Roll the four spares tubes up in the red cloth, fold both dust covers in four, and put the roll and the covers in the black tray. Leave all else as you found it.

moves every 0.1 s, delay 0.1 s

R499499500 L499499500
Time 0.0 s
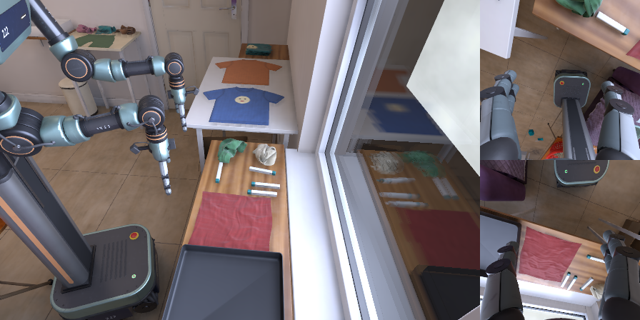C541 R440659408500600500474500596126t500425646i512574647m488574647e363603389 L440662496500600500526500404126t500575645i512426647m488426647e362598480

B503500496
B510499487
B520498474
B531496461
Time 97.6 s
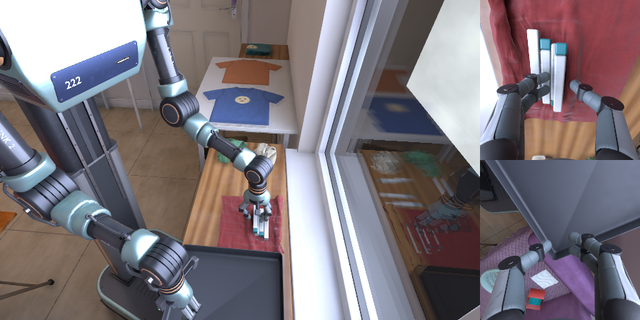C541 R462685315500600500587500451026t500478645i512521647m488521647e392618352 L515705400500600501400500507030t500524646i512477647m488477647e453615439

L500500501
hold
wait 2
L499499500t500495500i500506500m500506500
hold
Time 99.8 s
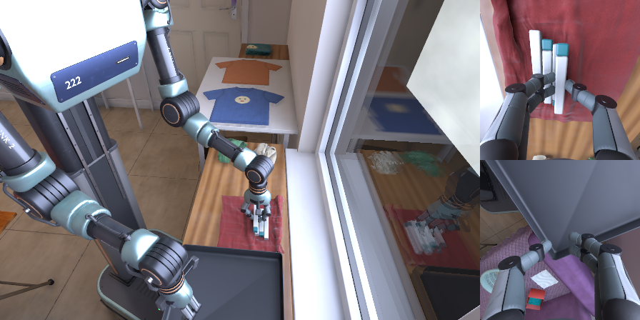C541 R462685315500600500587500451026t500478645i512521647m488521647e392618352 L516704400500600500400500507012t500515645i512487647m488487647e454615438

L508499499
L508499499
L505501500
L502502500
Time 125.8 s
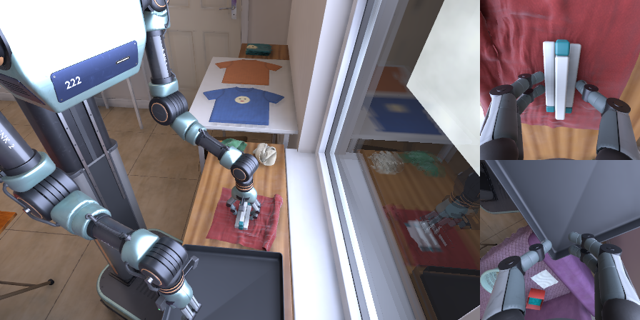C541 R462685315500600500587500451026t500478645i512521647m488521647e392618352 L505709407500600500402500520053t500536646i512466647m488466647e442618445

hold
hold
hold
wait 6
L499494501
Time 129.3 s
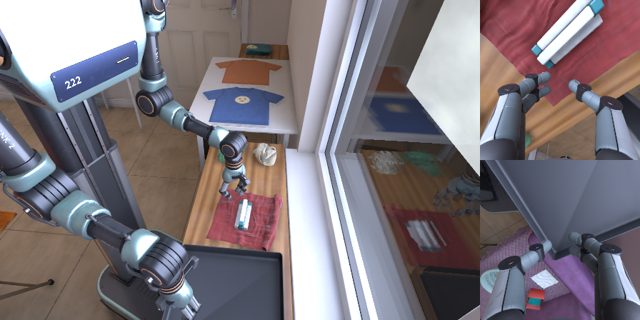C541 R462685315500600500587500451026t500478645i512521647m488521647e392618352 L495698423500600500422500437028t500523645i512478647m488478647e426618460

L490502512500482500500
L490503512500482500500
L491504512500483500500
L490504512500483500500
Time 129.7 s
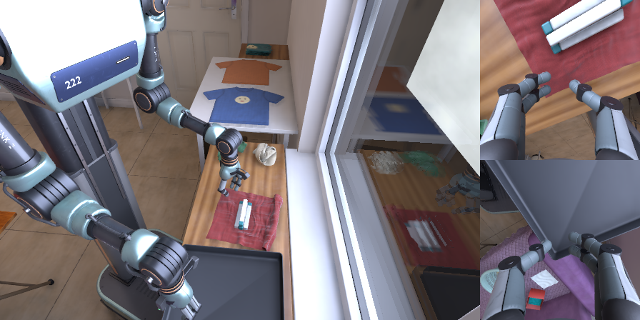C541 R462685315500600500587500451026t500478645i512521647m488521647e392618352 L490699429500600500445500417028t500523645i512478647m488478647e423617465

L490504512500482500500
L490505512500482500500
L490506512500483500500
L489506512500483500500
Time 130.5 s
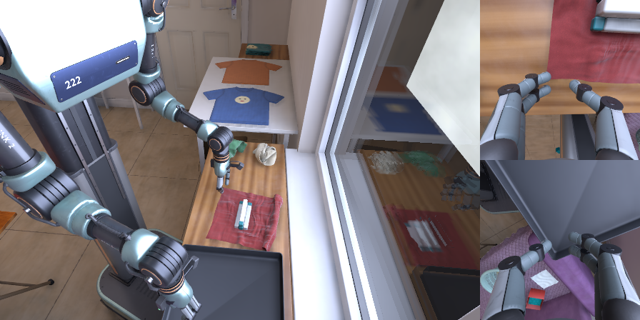C541 R462685315500600500587500451026t500478645i512521647m488521647e392618352 L484704438500600500483500401028t500523645i512478647m488478647e419615473

hold
hold
L499502499501499500500
L499505498501497500500
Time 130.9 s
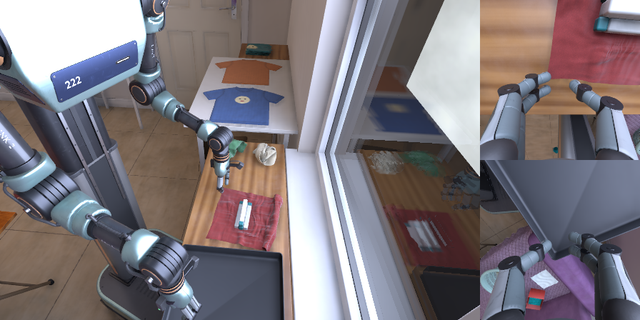C541 R462685315500600500587500451026t500478645i512521647m488521647e392618352 L484704438500600501485501401028t500523645i512478647m488478647e419615472

L499508497501497500500
L499509497502497499500
L499508498
L499507500
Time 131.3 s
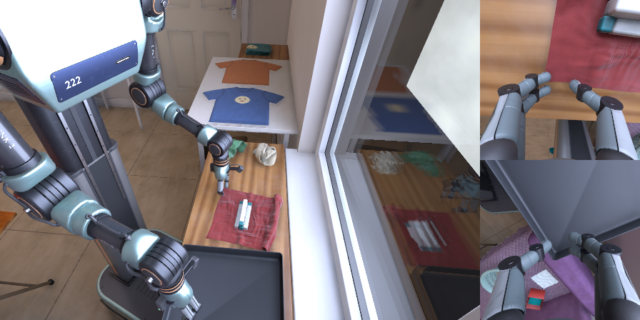C541 R462685315500600500587500451026t500478645i512521647m488521647e392618352 L484708436501600503489503401028t500523645i512478647m488478647e420616469

L499506501
L500504500
L500502500
hold
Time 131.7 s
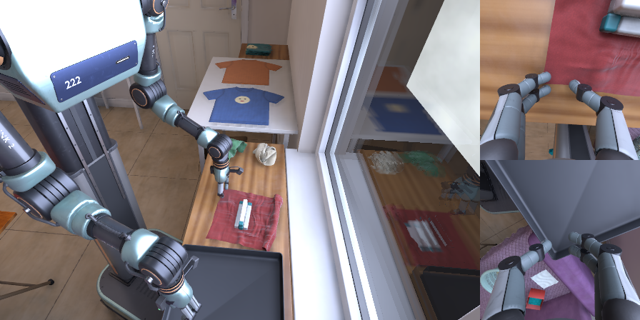C541 R462685315500600500587500451026t500478645i512521647m488521647e392618352 L484710436501600502489503401027t500522645i512478647m488478647e420616468

L499501501
Lt500501501
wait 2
L499501500t500496501i500506500m500505500
L499501498
L499501497t500496501i500506500m500506500
L499502498t500495500i500506500m500506500
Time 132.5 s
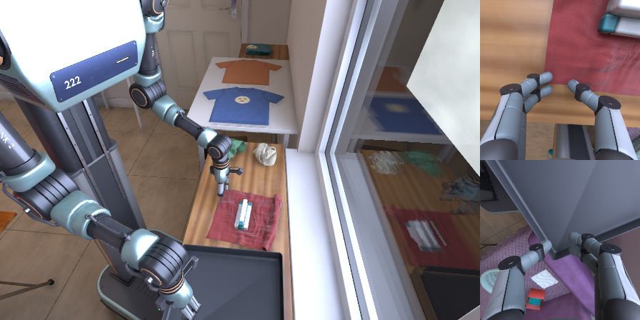C541 R462685315500600500587500451026t500478645i512521647m488521647e392618352 L484710435501600502489502401019t500519645i512483647m488482647e420616468

L499501498t500495500i500506500m500506500
L499501498t500496501i500506500m500506500
L499501498t500496501i500506500m500506500
L499501498t500496501i500506500m500506500
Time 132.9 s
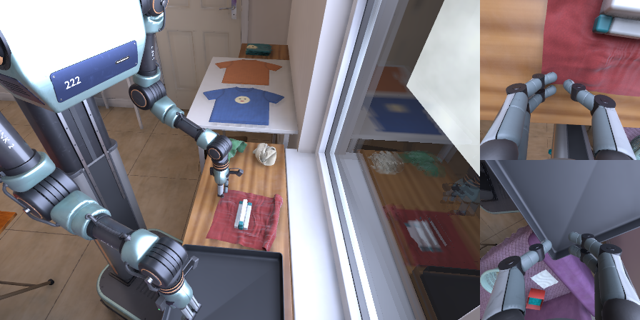C541 R462685315500600500587500451026t500478645i512521647m488521647e392618352 L484710434501600502489502401007t500512645i512489647m488489647e420617466

Lt500495500i500506500m500506500
Lt500495500i500506499m500506499
Lt500495500i500507499m500506499
Lt500495500m500506500
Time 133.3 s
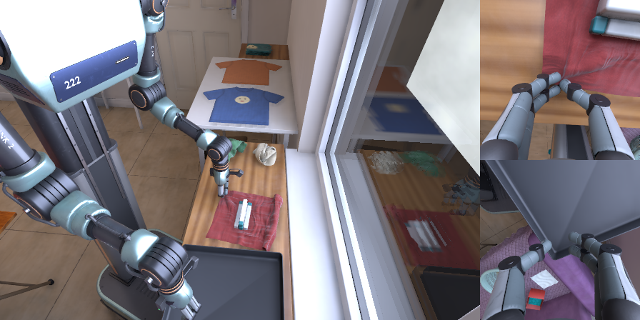C541 R462685315500600500587500451026t500478645i512521647m488521647e392618352 L484710433501600502489503401000t500506645i512495647m488495647e420617466

Lt500495500
Lt500492496i500507497m500507497
Lt500484492i500514494m500513493
Lt500478487i500519491m500519490
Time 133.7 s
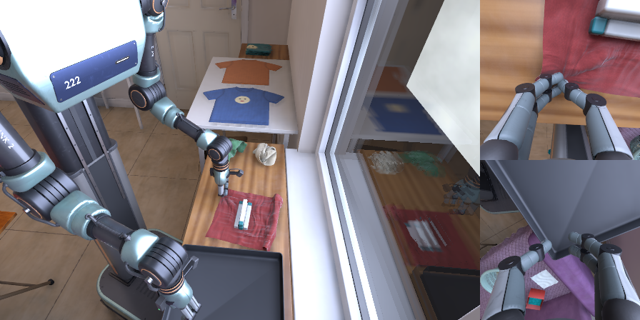C541 R462685315500600500587500451026t500478645i512521647m488521647e392618352 L484710433501600503489503401000t500504646i512498647m488497647e420617466

Li500516491
Lm500517491
hold
hold
L498500502
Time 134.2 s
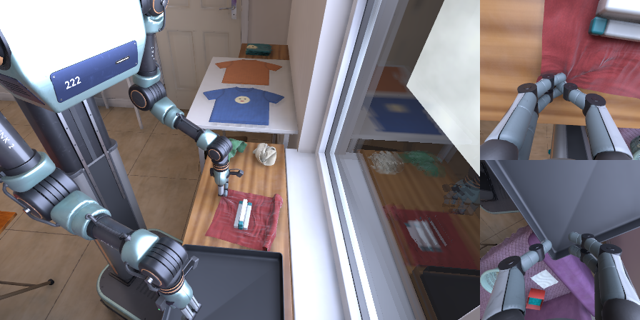C541 R462685315500600500587500451026t500478645i512521647m488521647e392618352 L484710433501600502489503401000t500502645i512501646m488499647e420617466

L498498502
L498496502
L499494501
L500494501
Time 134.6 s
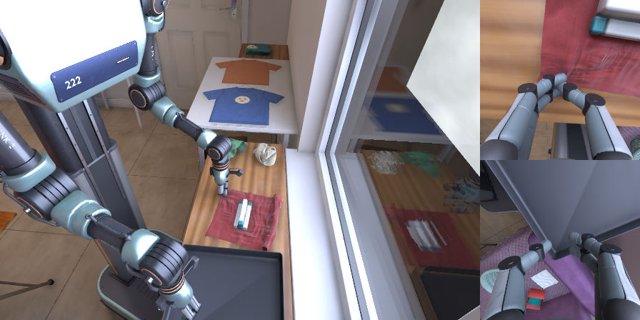C541 R462685315500600500587500451026t500478645i512521647m488521647e392618352 L484709434501600503489503401000t500501644i512502645m488499647e420616466

L500494501
hold
L499497500m500516491
hold
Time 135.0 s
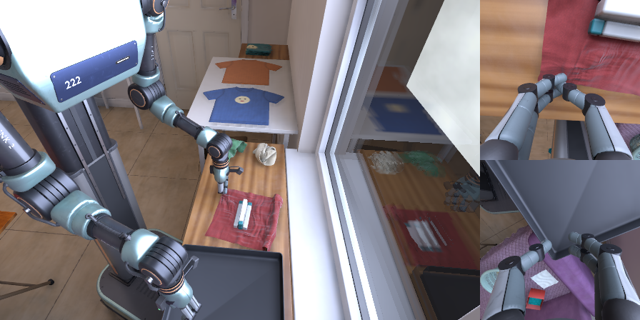C541 R462685315500600500587500451026t500478645i512521647m488521647e392618352 L484707434501600503489503401000t500501644i512502645m488499647e419616467

hold
Lt500504501i500494501m500497500
hold
Li500495501
Lt500499500i500499501m500502499
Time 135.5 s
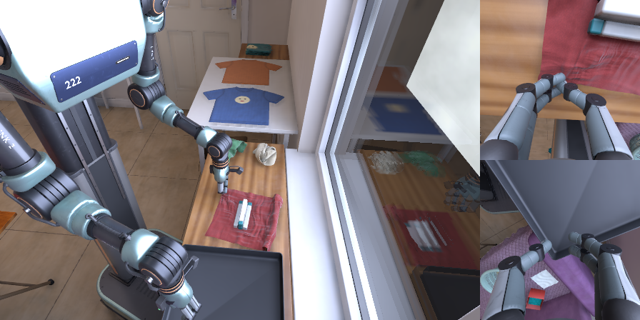C541 R462685315500600500587500451026t500478645i512521647m488521647e392618352 L484707434501600503489503401000t500502644i512499645m488496647e419616467

Lt500498499i500500499m500503498
Lt500502500i500498501m500501499
Lt500503501i500497501
Lt500502500i500497501
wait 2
Lt500501500m500502500
hold
L500499501500503500500t500507501i500492502m500496500
L500499501500508500500t500517501i500482502m500486500
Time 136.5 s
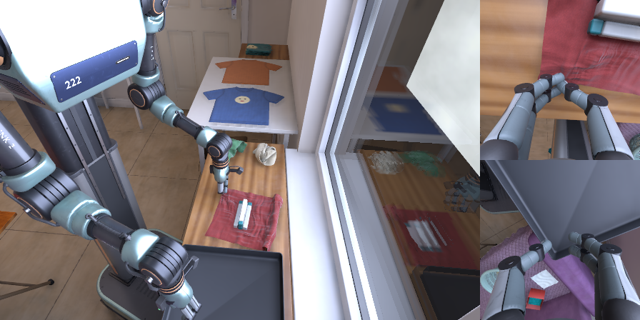C541 R462685315500600500587500451026t500478645i512521647m488521647e392618352 L484707434501600503487503401000t500504644i512498645m488496646e419616467

L500499501500513500500t500523501i500476502m500482500
L500499501500516500500m500483501
L500499501500517500500
L501499501500518500500t500503500i500496500m500495500
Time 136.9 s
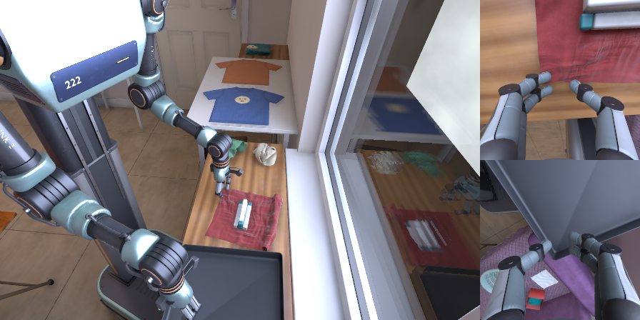C541 R462685315500600500587500451026t500478645i512521647m488521647e392618352 L484707434501600503466503406032t500526645i512476647m488478647e419616467

L501499501500518500500i500499500
L500499501500518500500t500499501i500501500
L500499502500517500500
L500499502500517500500
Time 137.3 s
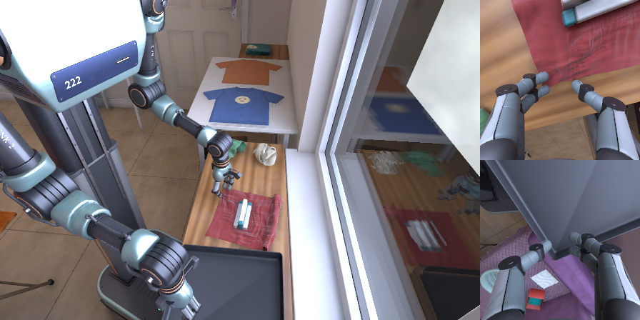C541 R462685315500600500587500451026t500478645i512521647m488521647e392618352 L485707435502600502442503419033t500526645i512475647m488476647e419616468

L501499501500518500500t500499500
L501499501500518500500t500499500
L500499501500518500500
L500499502500518500500
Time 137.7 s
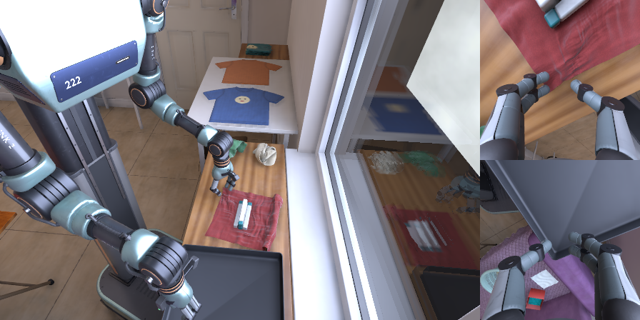C541 R462685315500600500587500451026t500478645i512521647m488521647e392618352 L485706435502600502420503440032t500525646i512476647m488476647e420616468

L500499502500517500500
L500499501500517500500
L500499501500517500500
L501499501500518500500
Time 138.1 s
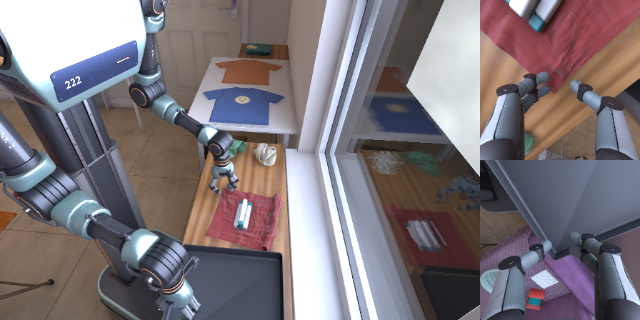C541 R462685315500600500587500451026t500478645i512521647m488521647e392618352 L486706435502600501408503460032t500525646i512476647m488476647e420616469

L500499501500518500500
L500499501500518500500
L500499501500518500500
L501499501500517500500
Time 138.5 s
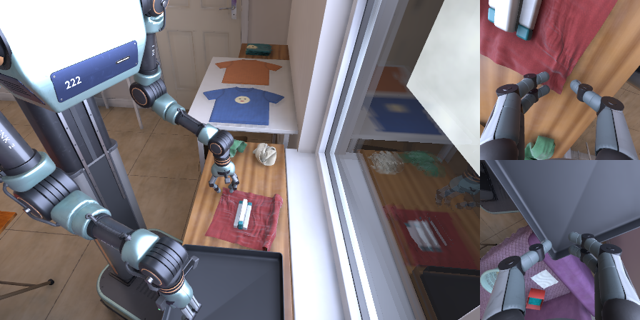C541 R462685315500600500587500451026t500478645i512521647m488521647e392618352 L486706436502600500401503490032t500525646i512476647m488476647e420616470

L501499501500517500500
L500500501500517500500
L500499501500518500500
L501499501500518500500
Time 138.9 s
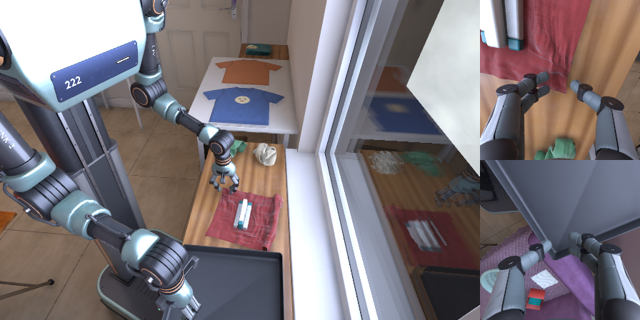C541 R462685315500600500587500451026t500478645i512521647m488521647e392618352 L487706436502600500401502513032t500525646i512476647m488476647e421616470

L501499502500518500500
L500499502500517500500
L500499501500517500500
L500499501499518500500
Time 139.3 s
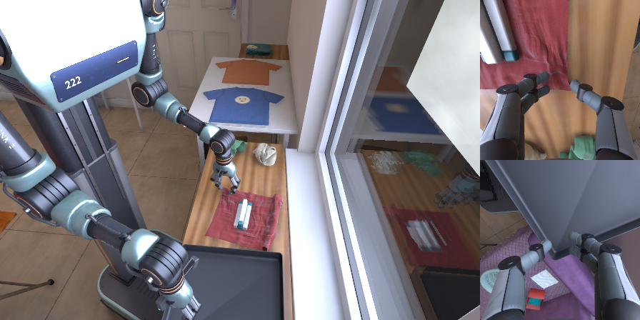C541 R462685315500600500587500451026t500478645i512521647m488521647e392618352 L487706437502600499408502539032t500525646i512476647m488476647e421616471

L501499501499518500500
L500499501500518500500
L500499501500518499500
L501499501500517499500
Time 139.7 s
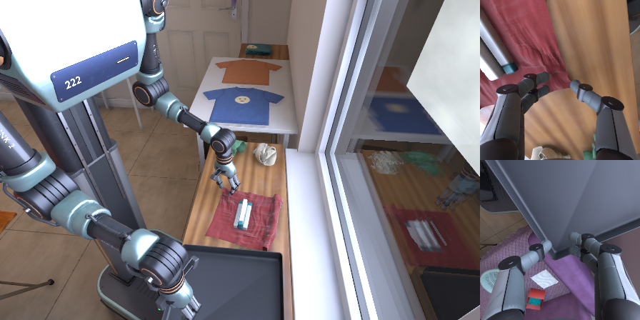C541 R462685315500600500587500451026t500478645i512521647m488521647e392618352 L487706437502600498422503562032t500525646i512476647m488476647e422616472

L501499501500517500500
L500499501500517500500
L500499501500514500500
L500499501500510500500
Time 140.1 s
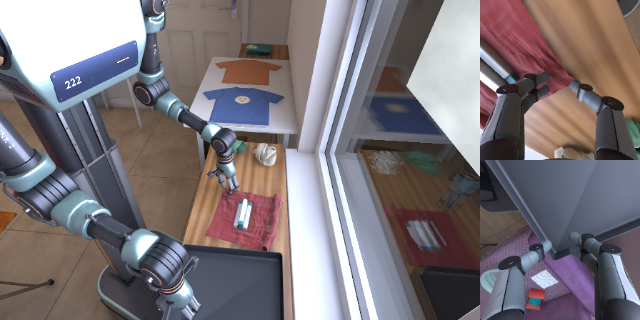C541 R462685315500600500587500451026t500478645i512521647m488521647e392618352 L488706437502600498441503580032t500525646i512476647m488476647e422616473

L500499500500505500500
hold
hold
hold
L499501500
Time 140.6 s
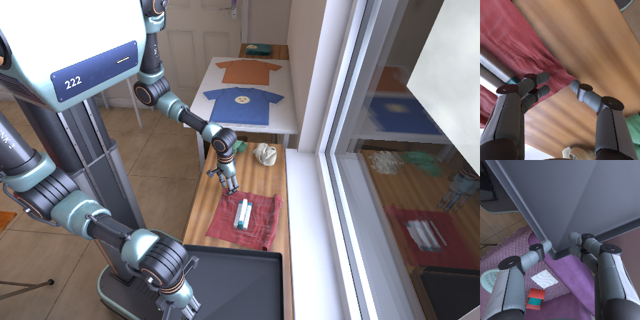C541 R462685315500600500587500451026t500478645i512521647m488521647e392618352 L488706437502600498443503582032t500525646i512476647m488476647e423616473

L499503501
L499505501
L500506500
L499506500
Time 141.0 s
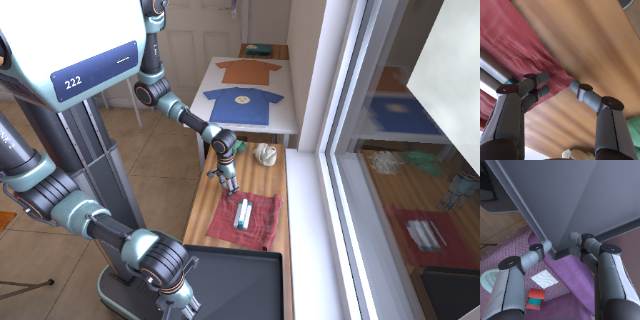C541 R462685315500600500587500451026t500478645i512521647m488521647e392618352 L488708437502600498443503582032t500525646i512476647m488476647e423616472

L499506500
L499506500
L499504500
Li500501499
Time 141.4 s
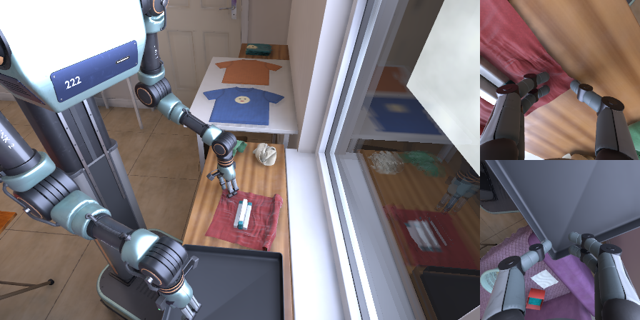C541 R462685315500600500587500451026t500478645i512521647m488521647e392618352 L488710437502600498443503582032t500525645i512476647m488476647e424616471

hold
hold
L500503499t500498500i500502500m500503500
L501503498t500496500i500504500m500505500
L502503497m500505500
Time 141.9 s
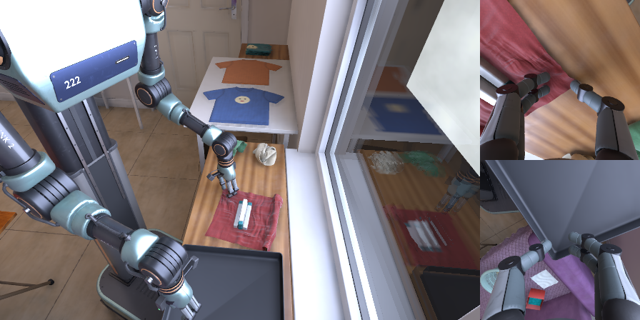C541 R462685315500600500587500451026t500478645i512521647m488521647e392618352 L488710437501600498443502582029t500525645i512478646m488478647e424617471

L502503497i500504500m500505500
L502503497t500496500i500504500m500505500
L502502497i500504500m500505500
L501502497t500496500i500504500m500505500
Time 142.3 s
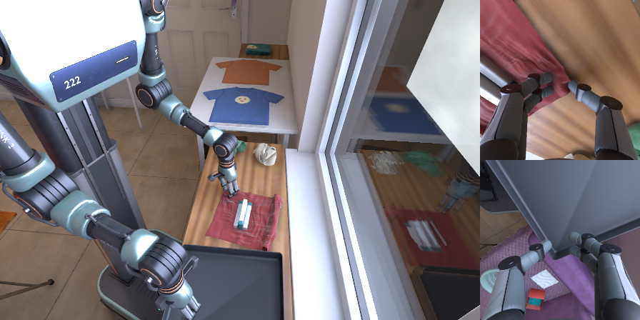C541 R462685315500600500587500451026t500478645i512521647m488521647e392618352 L489710436501600498443502582020t500521645i512483646m488484647e425617470

L501502497t500496500i500504500m500505500
Li500504500m500505500
Lt500497501i500504500m500505500
L499502500t500497501i500504500m500505500
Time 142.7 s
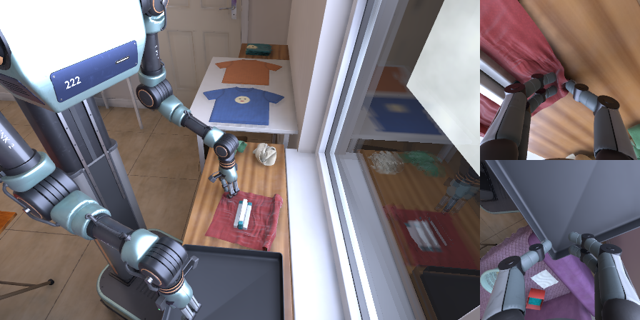C541 R462685315500600500587500451026t500478645i512521647m488521647e392618352 L490710435501600498443502582010t500517645i512488646m488491646e425617469

Lt500497501i500504500m500505500
Lt500496500i500504500m500505500
Lt500496500i500504500m500505500
Lt500496500i500504500m500505500
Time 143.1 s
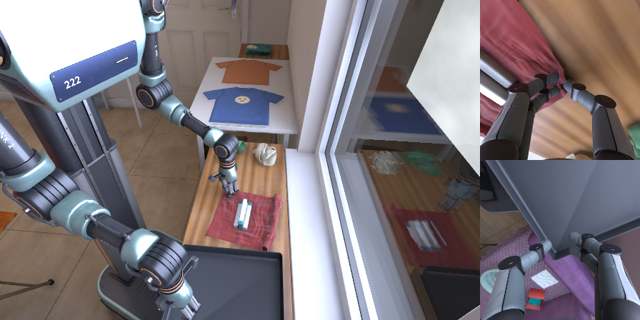C541 R462685315500600500587500451026t500478645i512521647m488521647e392618352 L490710435502600498443503582003t500513645i512492646m488495647e425617469

Lt500496500i500505500m500505500
Lt500496500i500505500
Lt500496500i500505500
Lt500499500i500501500m500501500
Lt500491496i500507496m500508496
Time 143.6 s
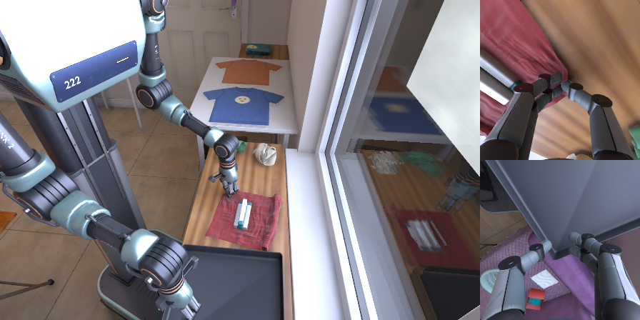C541 R462685315500600500587500451026t500478645i512521647m488521647e392618352 L490710434502600497443503582000t500510646i512495647m488498647e425617469

R500498500 L498502502t500484492i500513493m500515493
R500493500e500494500 L498497501t500479488i500517491m500518490e501494499
R499488501e500488500 L498491501t500480489e501489499
R499488501e500488500 L499489501e501488499
hold
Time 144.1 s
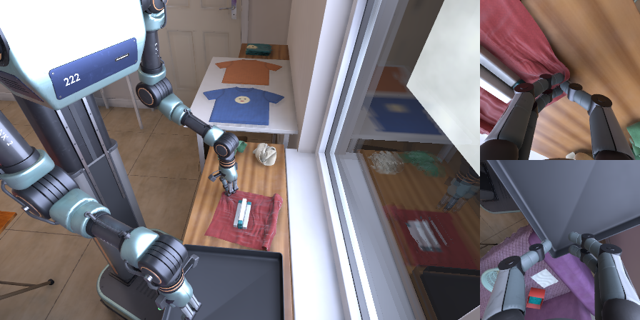C541 R463681315500600500587500451026t500478645i512521647m488521647e392615352 L490707435502600498443503582000t500509645i512498646m488499647e425613469

hold
hold
hold
hold
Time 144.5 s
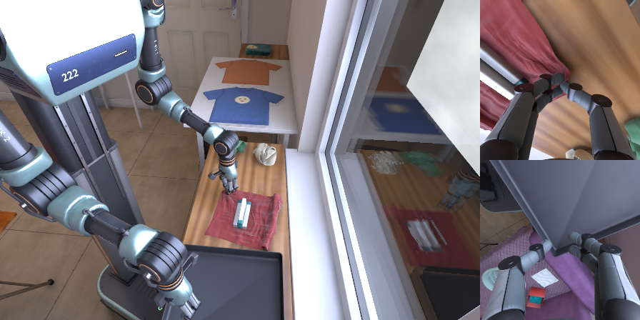C541 R463681315500600500587500451026t500478645i512521647m488521647e392614352 L490707435501600498443503582000t500509645i512498646m488499647e426613469

L499499501496500500500
L499499501492501501500
L500499501488501501500
L500499501484500501500
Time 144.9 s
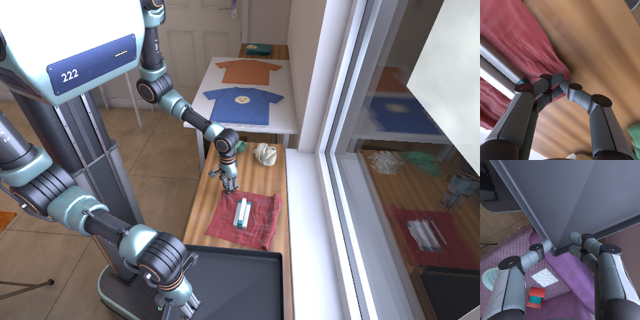C541 R462681315500600500587500451026t500478645i512521647m488521647e392614352 L490707435500599487443511582000t500509645i512498646m488498647e427612474

L500499502482500502500
L500499502482500502500
L500499501482500502500
L500499501483500502500
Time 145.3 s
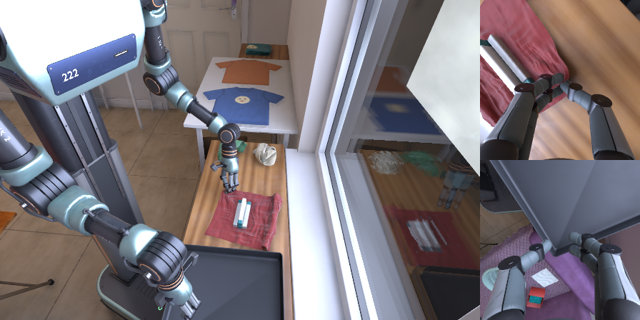C541 R463681315500600500587500451026t500478645i512521647m488521647e392614352 L490707435496591458442532575000t500509645i512498646m488499647e431610484

L500498501486500501500
L500498500490500500500
L499499500494500500500
hold
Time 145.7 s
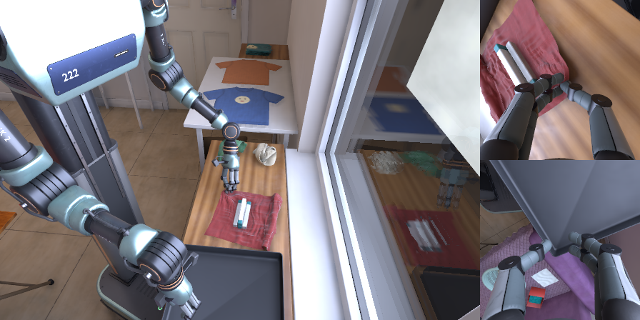C541 R463681315500600500587500451026t500478645i512521647m488521647e392614352 L490706435496585447442541570000t500509645i512498646m488499647e433609488

hold
hold
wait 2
L499499498 B500501501
L500499495500501500500 B499502503
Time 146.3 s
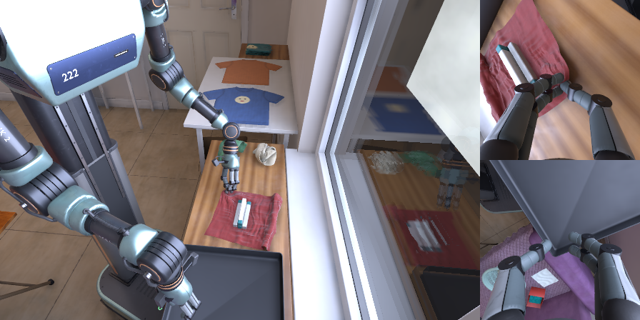C541 R463681316500600500587500451026t500478645i512521647m488521647e393614352 L490706434496585447442541570000t500509645i512498646m488499647e433609488

L500499492500502500500 B499504506
L499500489500502500500 B498506508
L499500485500502500500 B498508510
L500499484500502500500 B498509512
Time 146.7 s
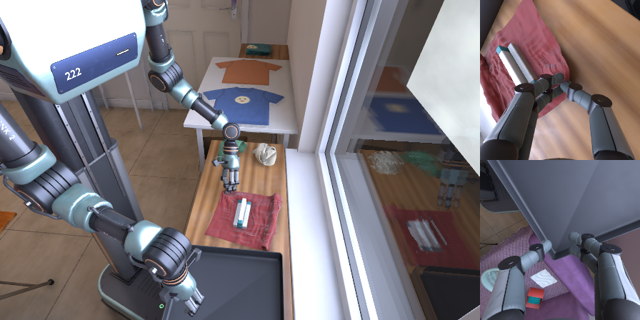C541 R466681320500600500588500453026t500478645i512521647m488521647e394614354 L490706434495585447442541571000t500509645i512498646m488499647e433610488

L499499481500503500500 B497511514
L500499478500503500500 B497512515
L499499475500504500500 B496513517
L499499474500504500500 B496514519
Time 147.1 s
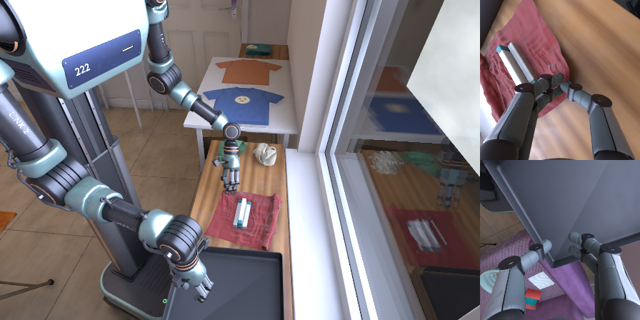C541 R471681328500600500590500457026t500478645i512521647m488521647e398614360 L490706434495585447442541571000t500509645i512498646m488499647e431612487

L499499472500504500500 B496514520
L498499471500504500500 B496515520
L500499472500504500500 B496515520
L499500471500504500500 B495516521
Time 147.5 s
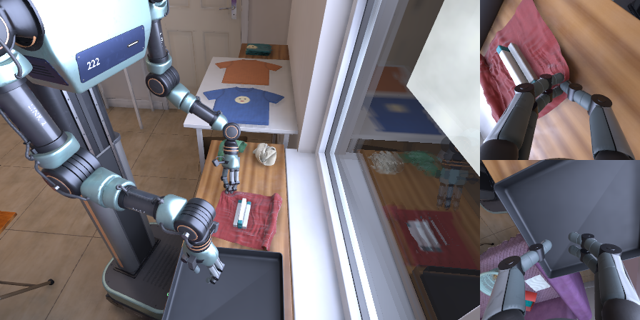C541 R477681339500600500593500463026t500478645i512521647m488521647e403614366 L491706434495585447442541571000t500509645i512498646m488499647e429614486

L499499470500504500500 B495516521
L499499471500504500500 B496515520
L499499473500504500500 B496515520
L499499473500504500500 B496515520
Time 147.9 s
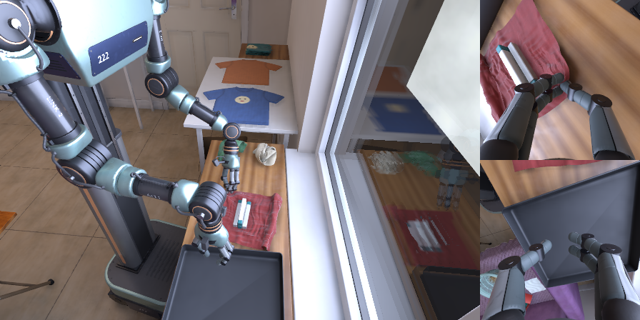C541 R483681352500600500595500469026t500478645i512521647m488521647e407614374 L491706434495585447442540571000t500509645i512498646m488499647e429615485

L499499474500504500500 B496514518
L499499477500504500500 B497512516
L499499478500503500500 B497511515
L499499481500502500500 B497510514
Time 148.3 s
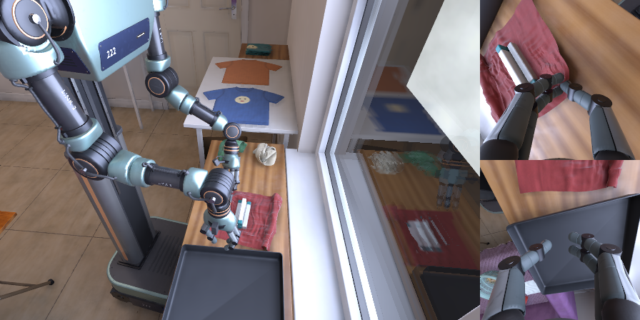C541 R487681362500600500596500473026t500478645i512521647m488521647e410614381 L491706435494585447442540571000t500509645i512498646m488499647e429615485

L500499484500502499500 B497509512
L499499487500502499500 B498507510
L499499490500502500500 B499505507
L500499492 B499504505
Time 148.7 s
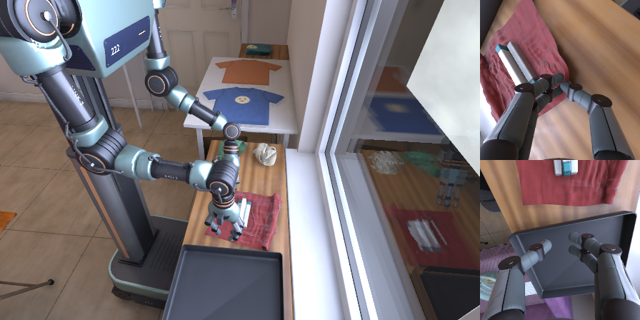C541 R489681369500600500597500477026t500478645i512521647m488521647e412614384 L491706435495585447443541571000t500509645i512498646m488499647e429614485

hold
hold
L498499500
hold
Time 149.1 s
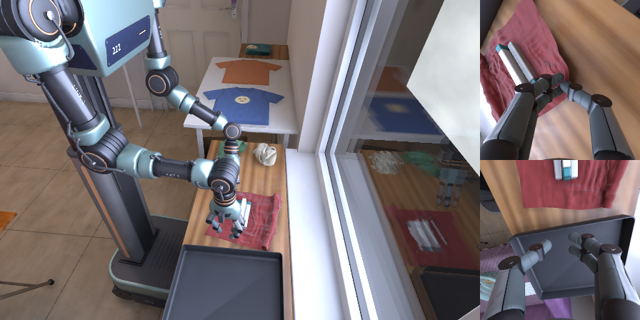C541 R490681369500600500597500477026t500478645i512521647m488521647e412614385 L491706435495585447442541571000t500509645i512498646m488499647e429614486

hold
hold
R497502504501496499500t500497500i500503500m500502500
R495505507502492497500
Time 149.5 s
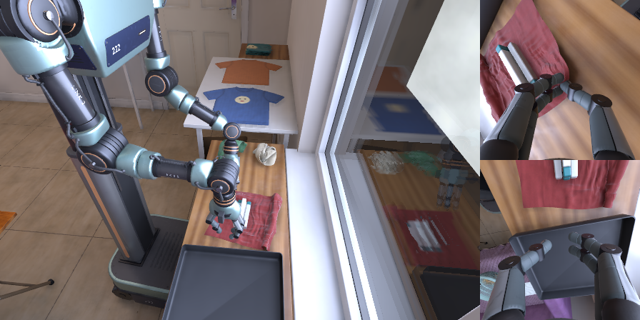C541 R489682370500600501598500479027t500478645i512522647m488521647e412614385 L491706434495585447442541571000t500509645i512498646m488499647e429614485

R493509510502488496500i500502500m500502500
R491511513503485496500
R490513514504485496500
R491514513504485496500
